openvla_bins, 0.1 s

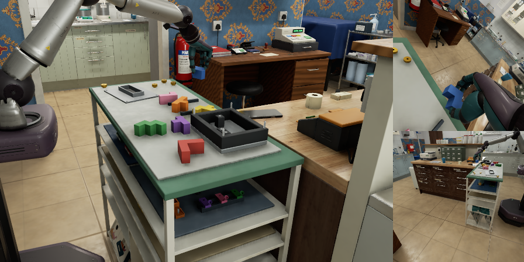R 7 -252 1349, -1 91 41, 64 -30 71, 41, tips 15 18 124, 24 74 125, 6 74 125, -10 43 56, -22 41 51. Base. Camera 1294, 2 -92 -40

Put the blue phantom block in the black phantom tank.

128 128 128 128 128 128 70 128 128 128 128 128 128 128 128 128 128 128 128 128 128 128 129 126 128
